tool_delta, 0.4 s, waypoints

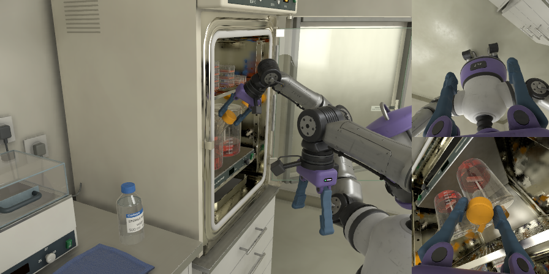R 81 299 1199, -56 76 33, -83 -54 -17, 50. L 230 398 693, 0 100 0, -27 0 96, 100. Camera 607, 0 30 95, 100 1 0

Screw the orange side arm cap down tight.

R499501501498500563481 L500500500
